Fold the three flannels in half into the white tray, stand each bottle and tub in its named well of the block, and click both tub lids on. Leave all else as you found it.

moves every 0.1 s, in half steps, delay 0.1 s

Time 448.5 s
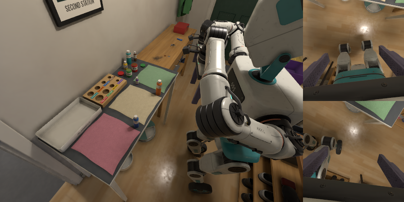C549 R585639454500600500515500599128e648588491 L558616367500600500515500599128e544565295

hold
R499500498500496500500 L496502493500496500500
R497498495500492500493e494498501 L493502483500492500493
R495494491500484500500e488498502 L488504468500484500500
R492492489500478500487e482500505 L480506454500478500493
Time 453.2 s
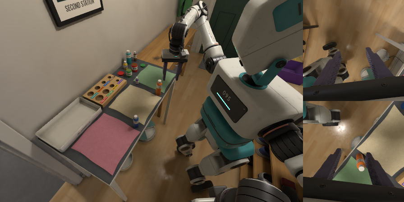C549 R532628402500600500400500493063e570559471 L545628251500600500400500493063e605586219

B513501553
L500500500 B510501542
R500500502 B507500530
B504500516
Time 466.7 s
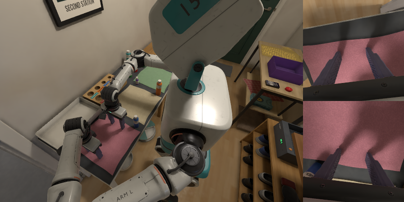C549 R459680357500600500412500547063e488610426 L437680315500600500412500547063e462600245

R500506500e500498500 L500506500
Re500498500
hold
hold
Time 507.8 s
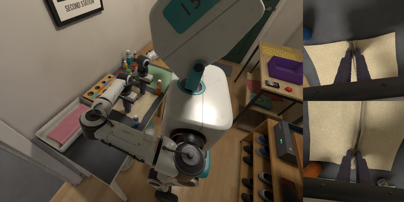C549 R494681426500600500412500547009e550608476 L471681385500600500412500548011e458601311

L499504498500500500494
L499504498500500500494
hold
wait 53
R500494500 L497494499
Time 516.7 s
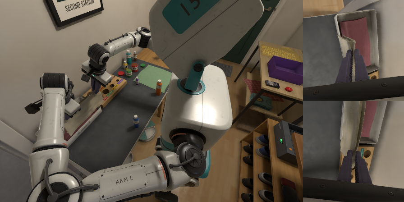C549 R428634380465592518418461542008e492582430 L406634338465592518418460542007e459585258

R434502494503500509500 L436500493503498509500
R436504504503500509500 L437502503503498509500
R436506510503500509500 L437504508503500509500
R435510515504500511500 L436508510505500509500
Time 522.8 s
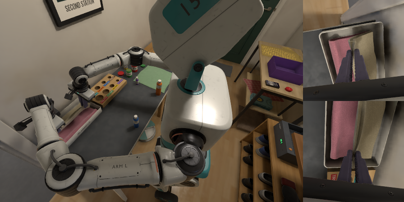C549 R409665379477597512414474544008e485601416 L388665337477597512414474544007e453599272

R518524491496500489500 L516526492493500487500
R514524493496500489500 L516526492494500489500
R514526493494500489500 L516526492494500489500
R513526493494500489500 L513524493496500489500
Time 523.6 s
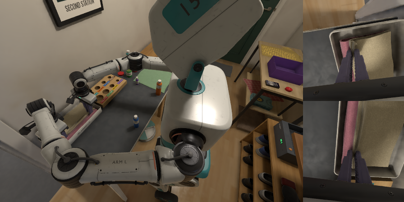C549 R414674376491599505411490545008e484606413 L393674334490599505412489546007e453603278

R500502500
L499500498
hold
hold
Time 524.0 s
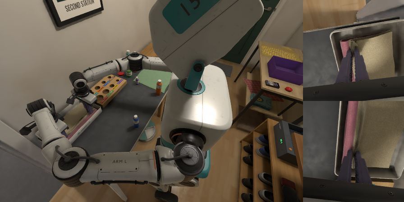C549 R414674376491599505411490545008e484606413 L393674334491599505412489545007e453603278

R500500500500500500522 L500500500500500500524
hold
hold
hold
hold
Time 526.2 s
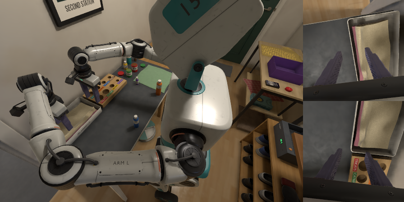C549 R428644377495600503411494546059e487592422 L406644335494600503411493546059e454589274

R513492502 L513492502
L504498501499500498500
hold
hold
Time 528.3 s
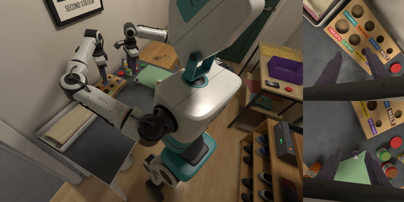C549 R479643445498600505455495589059e555591449 L436643423498600504455495589059e437587348

B500500472
B500500484
R498500496 L498500496
hold
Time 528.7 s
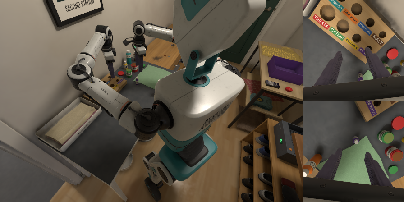C549 R487643450498600505462495592059e561591449 L443643432498600505462495592059e438587355

hold
hold
hold
R508500510500496500500 L510500503500496500500
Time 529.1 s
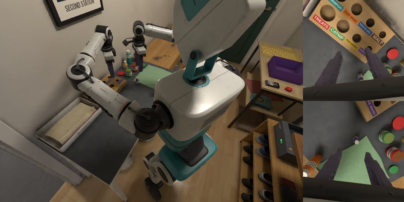C549 R486643450498600505462495592059e561591449 L442643432498600505462495592059e437587354

R517500519500492500500 L523500509500492500500
R528502532498488499500 L538500515498488499500
R535502543498486499500 L549500519498486499500
R541502549498482499500 L557502522498482499500
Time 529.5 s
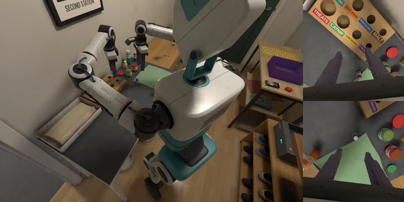C549 R490643454498600505456495590059e564592451 L447643433498600504456495590059e439587357

R544502548497480498500 L560502524498480499500
R544502548497480498500 L560502524498480499500
R542502550498480499500 L560504521498480499500
R542504547498480499500 L560504521498480499500
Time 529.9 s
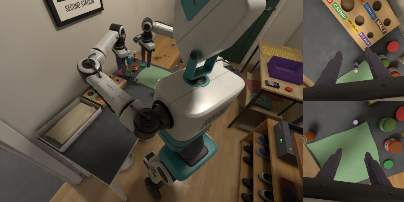C549 R500643466499600502442498582059e575594456 L462643439498600502442497582059e446587366

R543506546498482499500e535498511 L561504522498482499500
R542506547498482499500 L565506524498482499500
R544508548500482500500 L567510525501482498500
R544512548501482498500 L568514526501482498500
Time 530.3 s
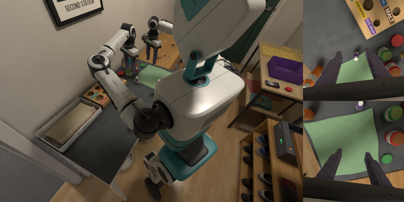C549 R509644475499600501432499574059e580594457 L474644443498600501432498574059e453586371

R544516548501482498500 L570516527500482500500
R543520546500482500500 L568518526500482500500
R541522545500484500500 L567522525501484498500
R535522539499484497500 L560524521499484497500
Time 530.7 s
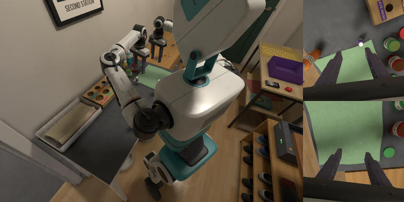C549 R520648487499600500422499562059e589597459 L491648449499600500422499562059e465588380

R530526532499482497500 L551528516498482499500
R525532524500484500500 L540532511500484500500
R518538517500488500503 L532536509503488499503
R514548513500492500500e512518503 L524548507501492498500
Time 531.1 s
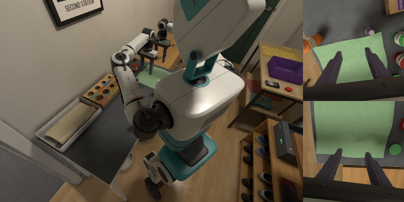C549 R525654493500600500415500553059e592599460 L501654452499600499415500553059e471591384

R510562511500494500504e515520502 L519562507500494500500
R509570508502496501500 L516570505500496500500
R508572507500496500500 L514572504500496500500
R502564504 L506566501
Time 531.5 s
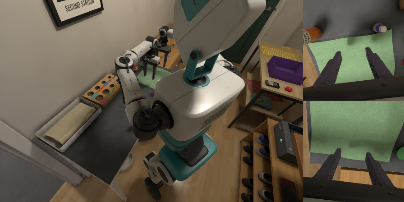C549 R528669495500600500412500548063e594606460 L505669453500600499412500548062e475600386

R500558500500498500500 L502558501
R500544500 L500544500
R500530500 L500528500
R500514500 L500514500
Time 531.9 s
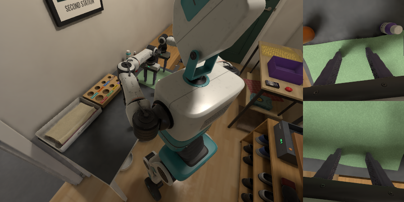C549 R528680496500600499412500547063e594611460 L506680454500600499412500547062e475605386

hold
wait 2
R500504500500500500490 L500504500500500500490
hold
hold
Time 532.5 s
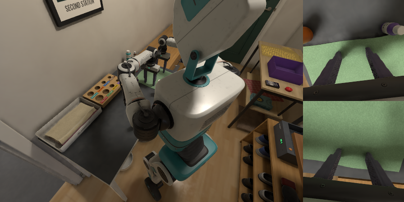C549 R528681496500600500412500547063e594611460 L506681454500600500412500547062e475605386

hold
R500504500500500500497
L500504500500500500497
hold
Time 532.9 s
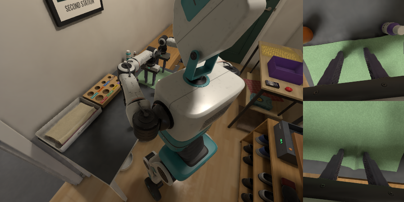C549 R528681496500600500412500547050e594611460 L506681454500600500412500547049e475605386

hold
R500504500500500500490 L500504500500500500490
hold
R500504500498500499497 L500504500500500500497
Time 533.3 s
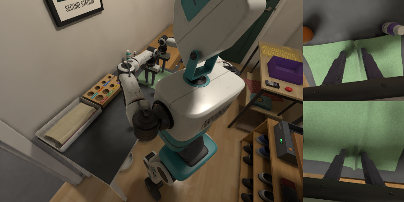C549 R528681495500600500412500547040e594611460 L506681454500600500412500547039e475605386

hold
hold
hold
R502504501500500500490 L498504499500500500490
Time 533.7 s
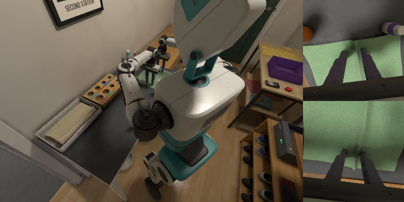C549 R528681495500600500412500547037e594611460 L506681454500600500412500547036e475605386

hold
R502504501500500500497 L497504501500500500497
hold
R500506500500502500490 L497504501498498499490
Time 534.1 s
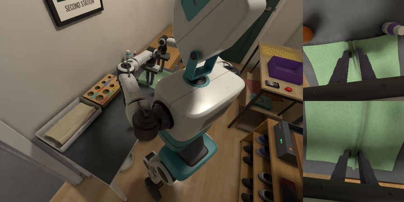C549 R528681495500600500411500546024e594611460 L506681454500600501412500547024e474605386

R500506500500502500490
R500506500500500500497 L500504500500500500497
hold
R502506501498500499494 L500504500500500500494
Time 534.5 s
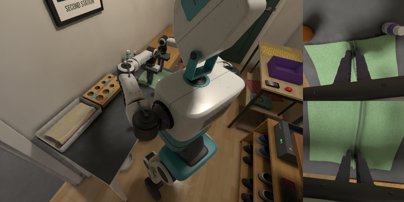C549 R528681495500600500412500547012e594611460 L506681454500600500412500547012e474605386

R502506501498500499494 L500504500499500502494
R500506500
hold
hold
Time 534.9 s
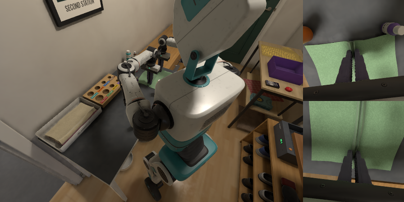C549 R528681495500600500412500547007e594611460 L506681454499600500412499547007e475605386

hold
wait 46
R502496501 L500494500
R502482501 L500480500
R500464500 L500464500
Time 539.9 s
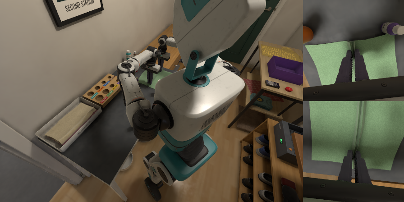C549 R528679496500600500412500547007e594610460 L506679454499600500412499547007e475604386

R500448500 L498450499
R500442500 L498442499
R500440500e499466502 L500438500
R500436500502500501500 L498436499
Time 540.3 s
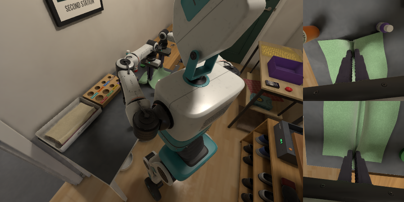C549 R528667495500600500412500547007e594605460 L506667454499600500412499547007e474598386

R500432500 L497432498499500502500
R499430497501502503500 L497432498501502503500
R498432496502502504500 L498432496502502504500
R496434495502502504500 L494434494
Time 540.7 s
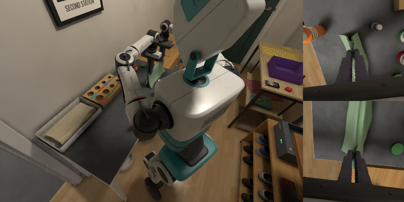C549 R528652495498600501412497548007e595598460 L505652453498600501412497548007e475590385

R495440493502502504500 L494440494501502503500
R496452491502504504500 L491452495501506505500
R496462491502510504500 L490462494503510506500
R493468484504518505500 L483468490506516506500
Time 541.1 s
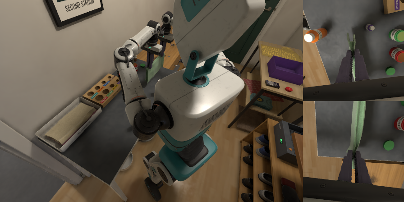C549 R527640493495600503415494552007e596594460 L504640452494600504415493552007e474583383

R486470476506522506500e513484498 L474470485506522506500
R482472467508522507500 L466472483505524507500
R482472459505524507500 L461474480505524507500
R480476451505524507500 L451476476506524506500
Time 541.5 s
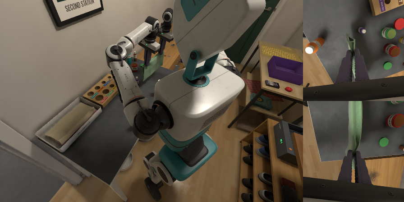C549 R524634486491599510425487565007e598591459 L497634448491599509425487565007e466579378

R475478444506524506500 L443478474506524506500
R472482437506524506500 L439482469505524507500
R469486434505524507500 L436484467505524507500
R470490432503522506500 L436488467504522505500
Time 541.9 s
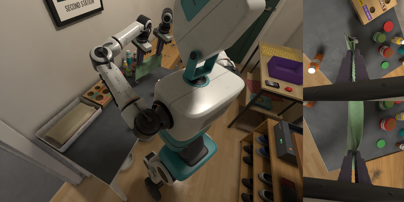C549 R519630475489598516437481575007e597590459 L485630443488598515437481575007e456578371

R473492436504520505500e477484496 L438492468504520505500
R479496448502516504500 L450498475502516504500
R484498463501512503500 L466500483501512503500
R492500482 L482500492
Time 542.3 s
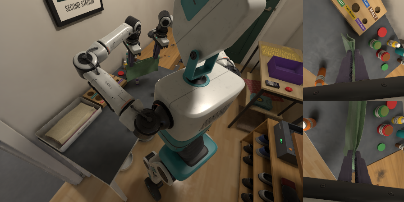C549 R513629461488597521449476583007e591587458 L472629436488597521449476583007e443578359

L494500499499502502500
hold
L500500500
hold
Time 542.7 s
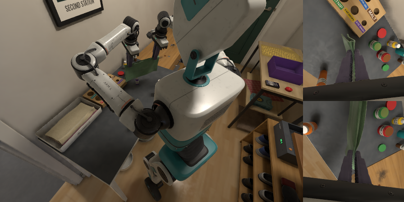C549 R512629460488597520450476583007e591587458 L472629436488597520450476583007e443578359

hold
hold
L498500499
hold
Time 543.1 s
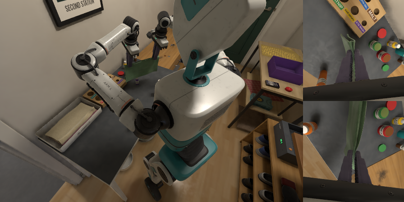C549 R512629461488597520450476583007e591587458 L472629436488597520450476583007e443578359

hold
hold
hold
hold
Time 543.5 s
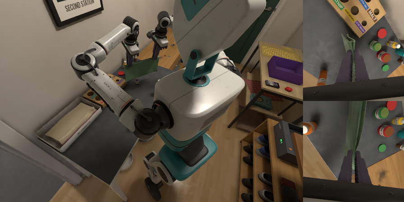C549 R512629461488597520450476583007e591587458 L471629436488597520450476583007e443578359

B500500501
B500500507
B500500517
B500500529
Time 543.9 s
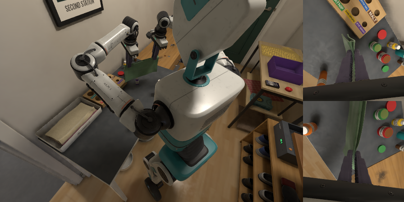C549 R509629460487597520448476582007e588587459 L469629434487597520448476582007e443578356

R498500499 L497500498 B500500540
L498500496502500501500 B500500551
R498500499 B500500560
B500500566
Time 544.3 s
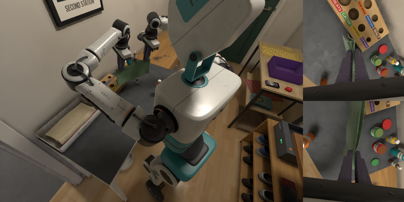C549 R491629451485597518436476573007e569587462 L456629419484597518436476573007e441578338

L498500499 B500500571
B500500575
B500500576
B500500575
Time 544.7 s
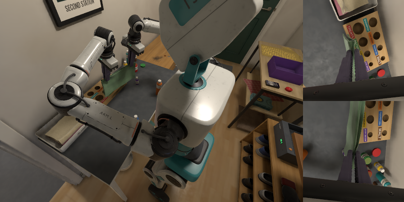C549 R468629433481597514421477557007e541587461 L440629394480597515422475557007e444578311

B500500572
B500500567
B500500560
B500500552
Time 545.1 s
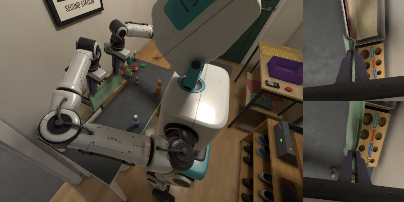C549 R451629414479597510412477542007e521587457 L431629371478597511413475542007e449578293

B500500542
B500500531
R501500502 L501500502 B500500520
R501500504
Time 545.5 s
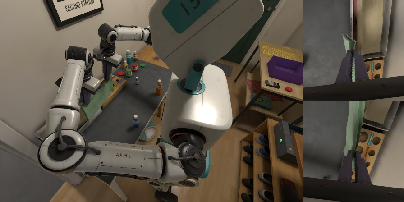C549 R443629401478597508408476531007e504587450 L428629356477597508408475531007e457578278

L499500503
hold
L500500500
hold
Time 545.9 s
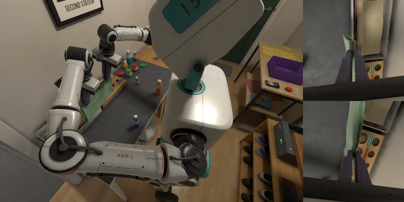C549 R443629401478597508408476531007e504587451 L428629356477597508408475531007e457578278

hold
hold
L500500500
hold
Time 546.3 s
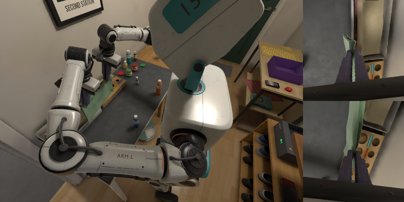C549 R443629401478597508408476530007e504587451 L428629356477597508408475531007e457578278

hold
R494500489501502502500 L490500491501500502500
R487500479501502504500 L479500482501502504500
R476500468504504505500 L467500471502504506500
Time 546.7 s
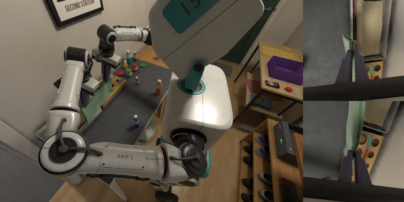C549 R441629399476597508408475531007e502587449 L426629354475597508409474531007e457579276

R469500460504504507500 L456500464502504506500
R464500455503506509500 L448500461504504507500
R457500455503506509500 L445500462505506509500
R455500461503506509500 L444500466503506509500
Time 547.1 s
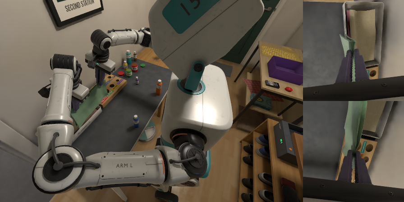C549 R435629391472595511411470534007e497586442 L417629347472595512411469534007e457581270

R454502465503506509500 L442502471503506509500
R453502474504506511500 L442502478503506509500
R450502479504506511500 L443502482504506511500
R451502487504506511500 L444502490504506511500
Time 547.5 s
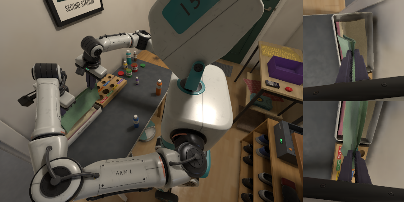C549 R424629384467593516415463537007e492585432 L404629341467593516415463537007e458583265

R452504495504506511500 L442502497505506509500
R450506502504504511500e492496477 L442504505505504509500
R445508506503502509500 L441508507504502511500
R443510507503502509500 L441512507504502511500
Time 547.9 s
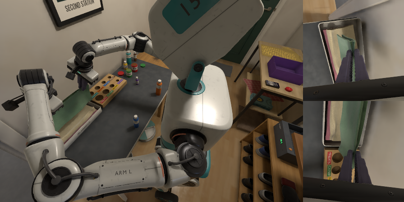C549 R412631384460590520420456539007e488585424 L390631341460590520419456539007e457587266

R442516509504502511500 L439514508504502511500
R442518509504500511500 L441516507504500511500
R444516509503500509500 L448516507503500509500
R454512507503502508500 L457514504503500508500
